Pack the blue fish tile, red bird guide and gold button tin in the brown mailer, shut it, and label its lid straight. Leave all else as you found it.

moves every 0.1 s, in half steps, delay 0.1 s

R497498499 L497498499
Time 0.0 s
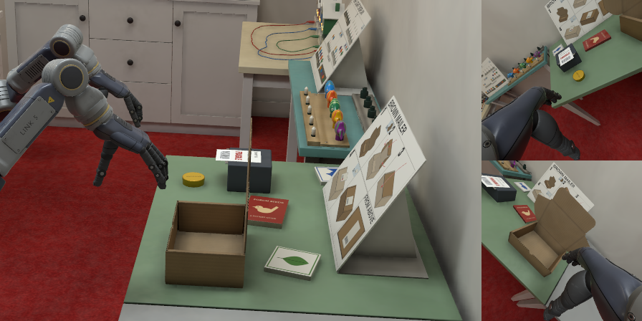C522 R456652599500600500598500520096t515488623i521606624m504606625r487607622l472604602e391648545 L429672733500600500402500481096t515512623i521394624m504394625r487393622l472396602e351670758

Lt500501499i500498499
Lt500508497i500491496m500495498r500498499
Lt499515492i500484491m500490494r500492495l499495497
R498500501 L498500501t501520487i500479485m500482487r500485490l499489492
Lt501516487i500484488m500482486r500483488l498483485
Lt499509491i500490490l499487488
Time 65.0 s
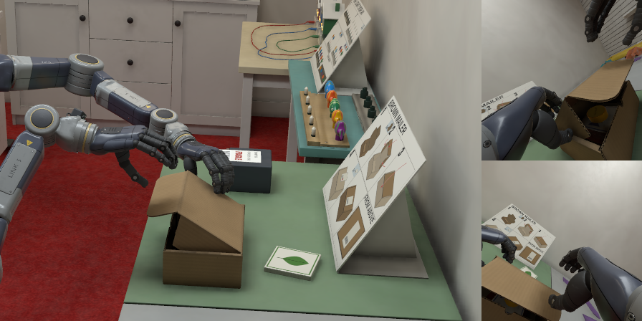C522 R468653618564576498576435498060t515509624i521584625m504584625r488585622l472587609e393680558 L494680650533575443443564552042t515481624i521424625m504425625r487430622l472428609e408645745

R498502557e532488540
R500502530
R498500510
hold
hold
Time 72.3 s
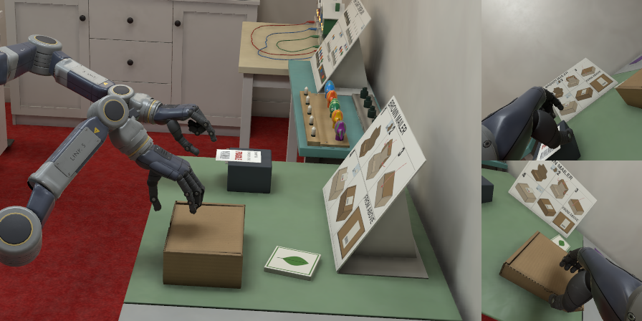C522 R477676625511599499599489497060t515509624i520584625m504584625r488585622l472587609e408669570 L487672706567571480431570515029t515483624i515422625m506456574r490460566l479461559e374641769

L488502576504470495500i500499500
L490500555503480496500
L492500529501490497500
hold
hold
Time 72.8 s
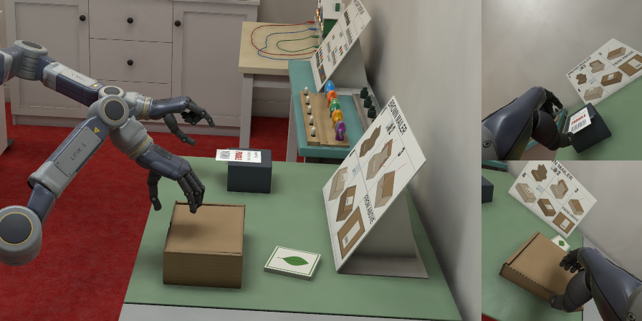C522 R477676625511599499599489497060t515509624i520584625m504584625r488585622l472587609e408669570 L485673725573568498432573501035t515488624i515419625m506457574r490460566l479461560e365645771

hold
hold
hold
L498498496
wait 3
L502522499501500493500t500491500i500508500
L506546499502500486500t500488500i500512500
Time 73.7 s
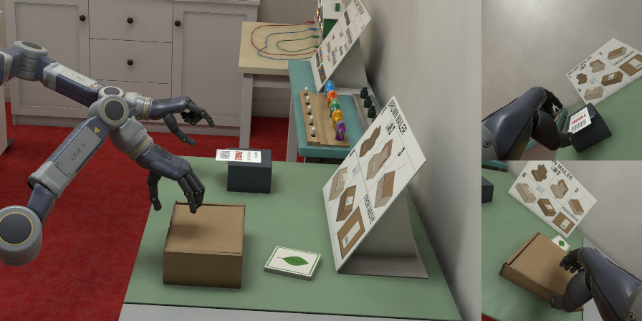C522 R477676625511599499599489497060t515509624i520584625m504584625r488585622l472587609e408669570 L485673725573568498432573501035t515488624i515419625m506457574r490460566l479461560e365645771

L515560499500500482500t500488500i500512500e480644448
L521560498499500480500t501500500i500502500e482644426
L529544496t501496499i501506499m500500499r500500499l500500499e502598438
L534520496t500498500i500504500m500500501r500500499e525542465
L535502498t500496500i500504500m500500501r500500501e533510485
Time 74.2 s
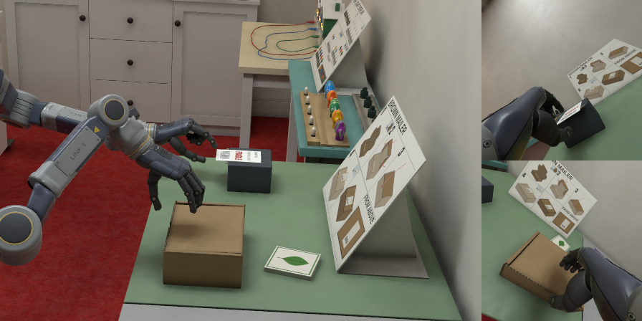C522 R477676625511599499599489497060t515509624i520584625m504584625r488585622l472587609e408669570 L490686725582558498442582501019t515477624i515430625m506457574r490460566l478461560e362677758

L526498498t499497500r500500501l501500500e529502492
L512496498t500497499i500504499m500499500r500499500e518500495
Lt500498500i500501500r500500499e507500496
Lt500498500i500503500
Lt501494499i501506499m500500498r500500498l500500498
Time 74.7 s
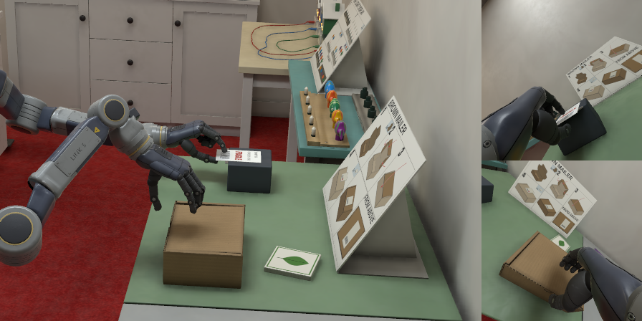C522 R477676625511599499599489497060t515509624i520584625m504584625r488585622l472587609e408669570 L497687724582558498442582501011t515472624i516436625m506456574r490459566l479461559e367678755

Lt500500501i500499500m500501500r500500501l500500501
Lm500500501r500500501l500500501
L499498498i499496501
Lt500501500
R501498493501496502500t500509500i501491500m500492500r500492500l500491500 L500498500t500493499i500504500
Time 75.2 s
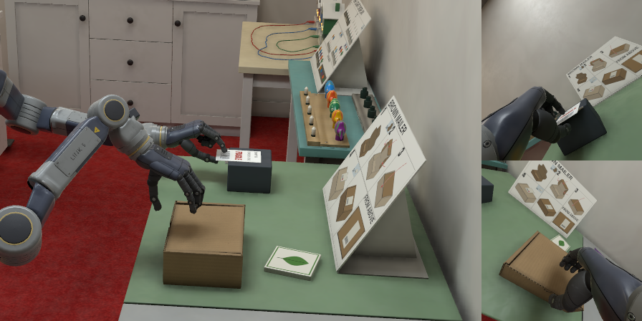C522 R477676625511599499599489497060t515509624i520584625m504584625r488585622l472587609e408669570 L497687724582558498442582501011t515471625i516435625m506456574r490460566l479461559e367678755

R509496482501488502500t500512500i501488500m500488500r500488500l500487500 L504500500i500506500
R517496471502478504500t500512500i500488500m500488500r500488499l500488500 L504500500t500494500i500506500
R523496461503468505500t500510500i500488500m500488500r500487499l500488500 Lt500496500i501506500
R524492456503464505500t500509500i500489500m500488500r500487500l500489500 L499498498t500497500i501506500
R523490454501464506500t500509500i500495500m500495500r500493500l500495500 Lt500496500i501506500
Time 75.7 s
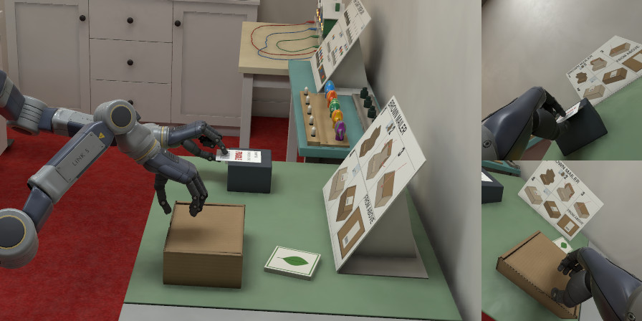C522 R480676620508600502599492513032t515523624i521570625m504570625r488571621l472571609e407669565 L498687725582558498442582501000t515464624i516442626m506456575r490460566l479461560e368678755

R524490456501464506500t500503500i500495500m500495500r500495500l500496500 Lt500496500i500502500
R526492455503462505500t500504500r500498500 Lt500497499i500505498m500500499
R524496456503462505500t500501500i500499500m500499500 Lt500494497i501509496m500500497r500500498l500500498
R524498456503464505500t500506498i500498499m500498499 Lt501490496i502513495r500500497
R523506461501464506500t500502500i500499500m500499500 Lm500500497r500500497l501500497
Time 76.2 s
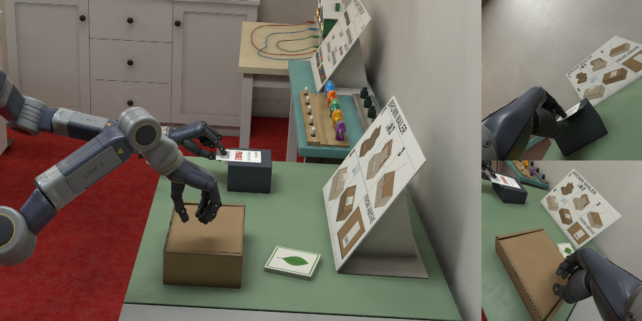C522 R487674608501600505589497546016t515531624i521561625m504561626r488562622l472563609e407664560 L498687725582558498442582501000t515461624i516445626m506456573r490460566l479461559e368678754

R519516468500464504500t500505499i500497500m500498500 Lt501493498m500500497r500500497
R516518474502468504500t501507498i500496499m500498499 L497500499500500500500m500500497r500500497l501499498
R511516478502474504500t500499501i500501500m500501500 Lm500500497r500500497l500500498
R507510487501484502500 Lm500500497r500500497l500500498
R500504496 Lm500500497r500500497l500500498
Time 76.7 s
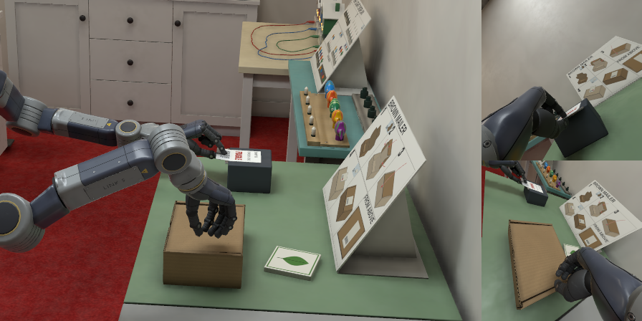C522 R493677600494600506571500570006t516537623i521558624m505559625r488561622l472563609e410658561 L498687725582557498443582501000t515459623i516445626m506456569r490460561l479460555e368679754

L499492498e507486510
L499474498m500500497r500499498l500499498e514466522
L499456498e519448533
L499440498t501492497m500499498e521434536
L497426499m500499498r499499499l500499499e519424537
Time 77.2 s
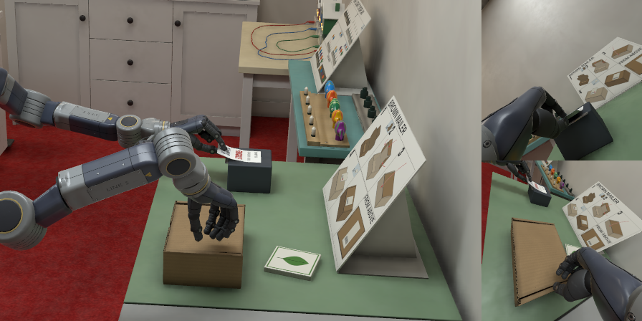C522 R493678599494600506569500572013t515533625i521561625m504561625r488561622l472563609e411657561 L498682725582557498443582501000t515460623i517449625m506456564r490459558l479459552e370673758

L496418497e520414535
L493420481r500499499e524412528
R499500498 L492422454501500497500r500499499e532418517
L491436430
L490454411
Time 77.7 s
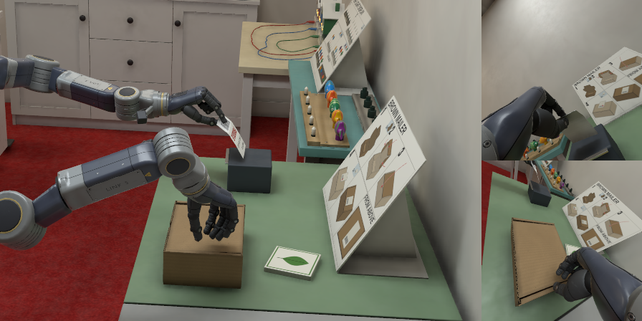C522 R493678599494600506569500572013t515533625i521561625m504561625r488561622l472563609e411657561 L497661720582557498443582501000t515459623i517449625m506455562r490458556l478458551e375650767

L490470402501500497500e560482476
L488478398e564494467
L488486398501500497500e568500458
L490488397498500496500e571504450
L489492396e570508444
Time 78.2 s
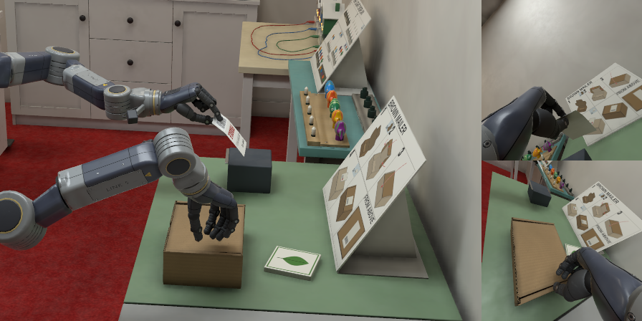C522 R493678599494600506569500572013t515533625i521561625m504561625r488561622l472563609e411657561 L495653695583555498445583501000t515459623i517449625m506455562r490458556l478458551e391645760

L489494396501500497500e567512438
L489496396501500497500e565514430
L489498396500500496500e563510422
L487502396e557510419
L488506398e551512415
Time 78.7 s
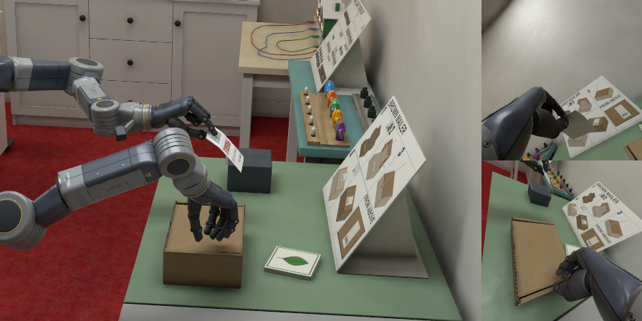C522 R493678599494600506569500572013t515533625i521561625m504561625r488561622l472563609e411657561 L492652666585553498447585501000t515459623i517449625m506455562r490458556l478458551e409647742

L490508397501500497500e544512412
L490510397e537512406
L489518400498502496500e528514407
L487528405498502496500e519518411
L489534422e511518422
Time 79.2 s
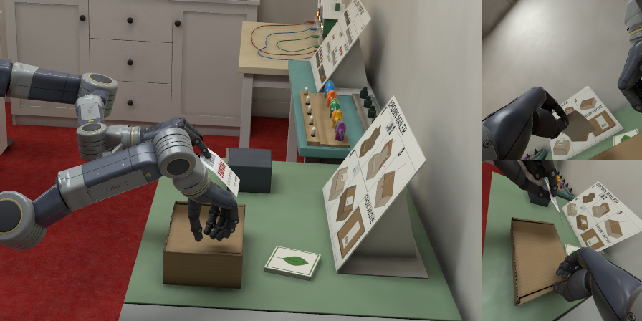C522 R493678599494600506569500572013t515533625i521561625m504561625r488561622l472563609e411657561 L490655638586551498449586501000t515459623i517449625m506455562r490458556l478458551e420650718

L492534446501500497500
L495526469
hold
hold
hold
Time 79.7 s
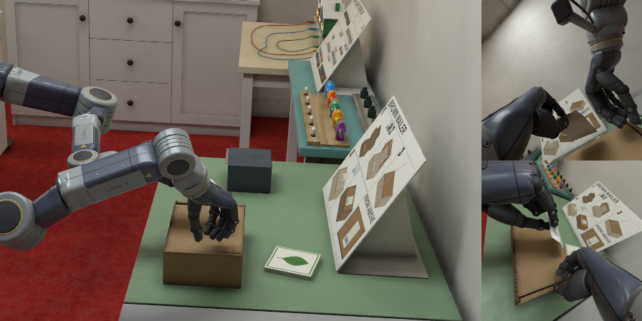C522 R493678599494600506569500572013t515533625i521561625m504561625r488561622l472563609e411657561 L489663624587550498450587502000t515459623i517449625m506455562r490458556l478458551e421654704

L496500502
L498504501496498500500
L499510498489496501500
L499516498485494501500
L497522499487494500500
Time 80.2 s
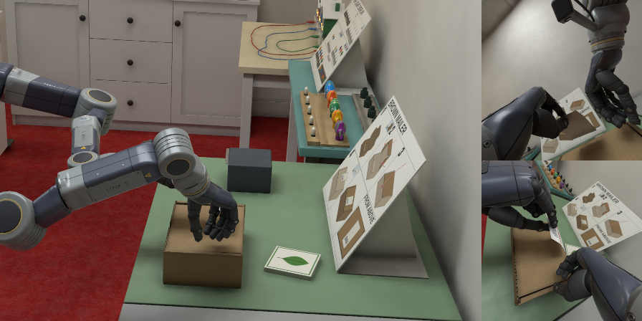C522 R493678599494600506569500572013t515533625i521561625m504561625r488561622l472563609e411657561 L489664624586550497450586498000t515459623i517449625m506455562r490458556l478458551e421656703

L491528500491496500500
L485530501
L481532503e495512498
L479532504e496512500
R501500515 L481534503e494516497
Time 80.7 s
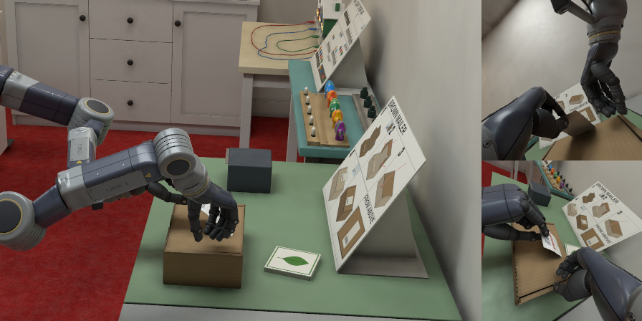C522 R493678599494600506569500572013t515533625i521561625m504561625r488561622l472563609e411657561 L486672624586550496450586490000t515459623i517449625m506455562r490458556l478458551e419661701

R509500538 L485536501e492518497
R516500561 L489532501e494514497
R520502578 L493530504
R517504581499498498500 L497520504
R515508576e519484542 L498508501
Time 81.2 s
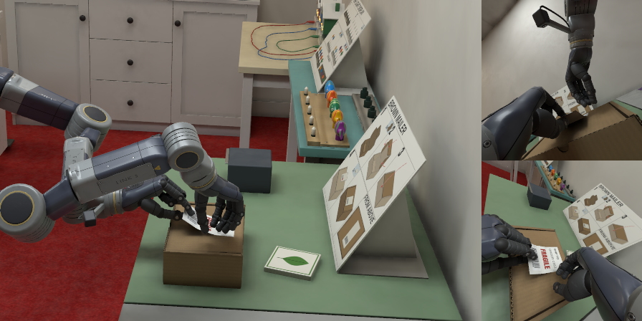C522 R496679611493600506569500572013t515533625i521561625m504561625r488561622l472563609e414655568 L483681624586550496450586490000t515459623i517449625m506455562r490458556l478458551e417665701

R506516560
R499522537
R493526517 L498500501t502491497i501508497r500499500
R495522507
R496514502
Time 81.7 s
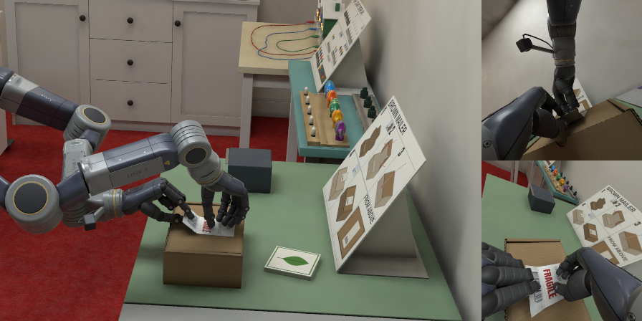C522 R498684624494600506569500573013t515533625i521561625m504561625r488561622l472563609e416656575 L483682624586550496450586490000t515459623i517449625m506455562r490458556l478458551e417665700

hold
Rt500501499m499501500
hold
Rm499501501
Lt501495499i501504499
R497512499t501504499i500499500m500501501 Lt500499500i500501500
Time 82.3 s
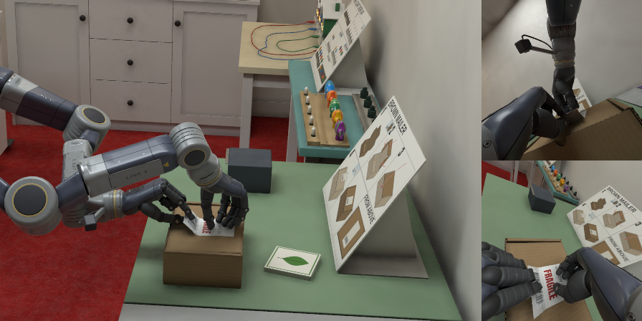C522 R498684624495600506569499573014t515532624i521561625m504560624r488561622l472563609e416656575 L483683624586550496450586490000t516460623i517449625m506455562r490457556l478458551e417665700

Rt501508498i500497499m501500500 Lt500502500i500499500
Rt502512497i499495499m501499500 Lt500503500i499497500
Rm500499500 Lt500503500i499496500
R495510498i500497499 Lt500505500i499493500m500500502r500501502l500501501
R494510497499500503500t499491503i501504501m500503502 Lt500506500i499494500m500503504r500502504l500501504
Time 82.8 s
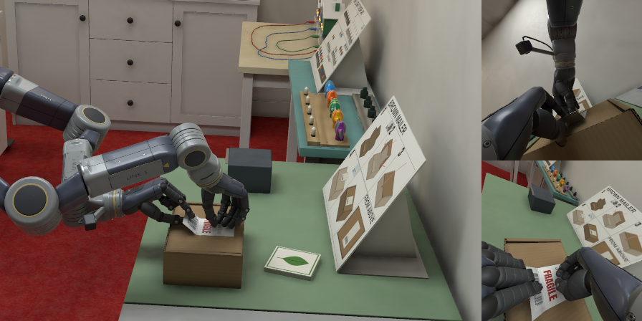C522 R499684625495600506569499573001t516542622i521558624m504558624r488561622l472563609e416656575 L483682624586550496450586490000t515463624i516446625m506455562r490457556l478458551e417665700

Rm500504502 Lt500506500m500501505r500501503l500501503
Ri500505502m500504503 Li500497500m500501508r500501506l501501505
Rt499494501i500504501 Lt500503500l500500503
Rt499494501i500504501m500504503 L498498501m500500505r500501505l500500503
Rt499495501 L497496499i499499501r500500502l500500502
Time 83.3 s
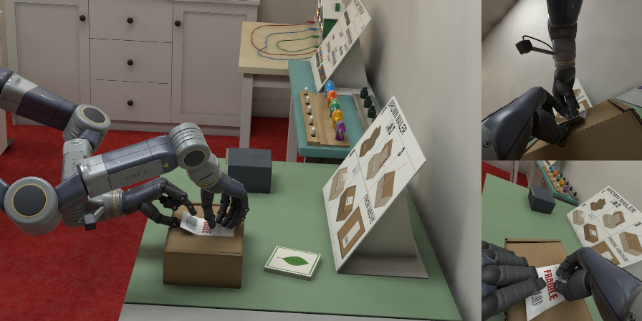C522 R498684624495600506569499573009t515535624i521560625m504560624r488561622l472563609e416656575 L483682624586550496450586490007t515470624i516439625m506457571r490459563l478460557e417665700

Rt499495501 L496494500t500500501m500500502r500500502
Rm499505503 L493494499
L491496500i500501500
Rm499506503 L491496500t501497500l501501501
L489498501t501497499
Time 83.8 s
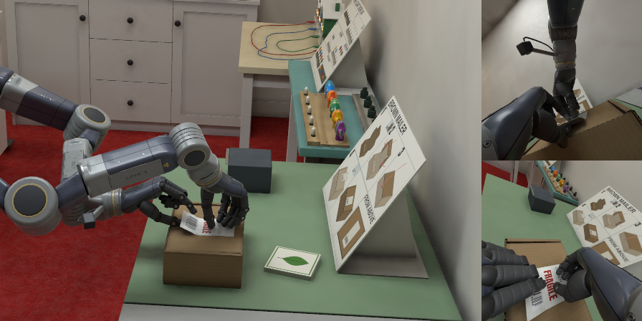C522 R498684624495600506569499573013t515533624i521562626m504559625r488561622l472563609e416656575 L483682624586550496450586490009t515472625i515438626m507457574r490460566l478460559e417665701

R496512497i500501500m500507503 L489498501t501496499
Ri500500501 L488496499
Rm500508503 L488496499
Ri500499500 L487496500t500497499
Rt500499501m500507503 L487496500
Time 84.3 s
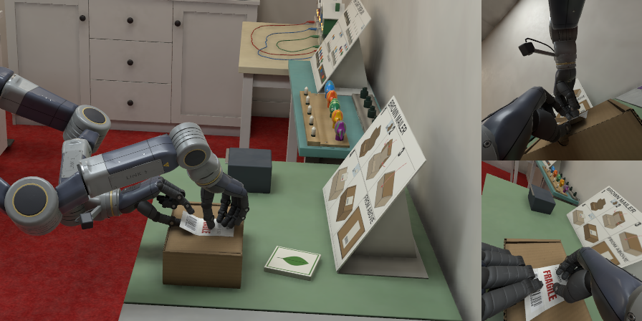C522 R499684624495600506569499573015t515531625i521562626m504560625r488561622l472563609e416656575 L481682624586550496450586490007t515470625i515439626m507457574r490460566l479461560e417666701

Rt500501500 L488496499t499497499
L488496499
Rt500502500 L487496500
L487496500t500497499
Rt500502500 L484496499
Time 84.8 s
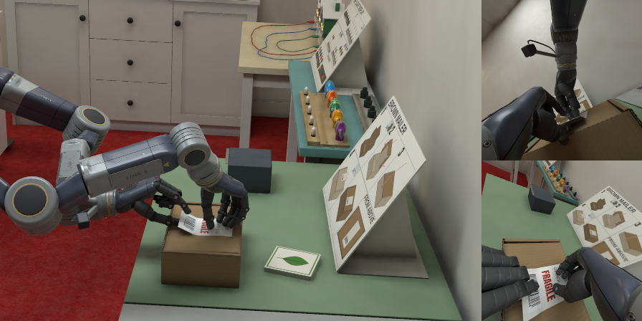C522 R499684624495600506569499573016t515531625i521561626m504561625r488561622l472563609e416656575 L480682624586550496450586490007t515469625i515439626m507457574r490460566l479461560e417666701

Rt500503499 L480496501t500498499
L483498502500500500500
L483500502
Rt500499500m499504503 L485500501t500501501
hold
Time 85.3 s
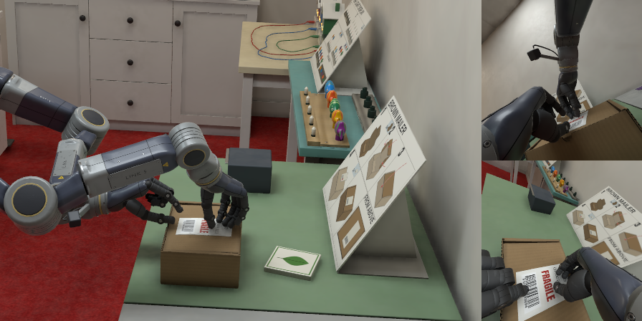C522 R498684624495600506569499573012t515534624i521561626m504562625r488561622l472563609e416656575 L475681624587550496450586491004t515467624i515439626m507457574r490460566l479461560e416667701

hold
hold
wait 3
L499500503
Rm500505502
hold
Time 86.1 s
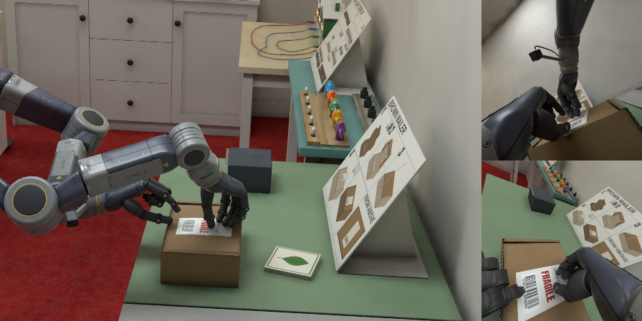C522 R498684625495600506568498573013t515533624i521561626m504561625r488561622l472563609e416656575 L474681625587550496450586490005t515468625i515439626m507457574r490460566l479461560e416667702

L500500500
Rm500505503
R494510497 L499498503t500503500i500497500
R483500498 L498484517t500511500i500489500e507488517
R470492498 L494466532t500519500i500481500
